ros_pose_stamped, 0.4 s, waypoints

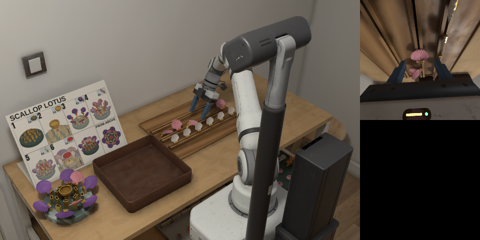R 609 -242 75, 1 48 -88, -100 2 0, 65. Base. Camera -575 844 1205, 62 -52 -59, -64 -77 0
pose: {position: {x: 0.6090, y: -0.2419, z: 0.0751}, orientation: {x: -0.677, y: 0.693, z: 0.174, w: 0.177}}
gripper: {position: 0.0653}
base: {forward: 0.0000, left: 0.0000, turn_left: 0.000}

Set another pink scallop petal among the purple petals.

pose: {position: {x: 0.6099, y: -0.2200, z: 0.0364}, orientation: {x: -0.673, y: 0.690, z: 0.183, w: 0.193}}
gripper: {position: 0.0593}
base: {forward: -0.0002, left: 0.0000, turn_left: 0.000}
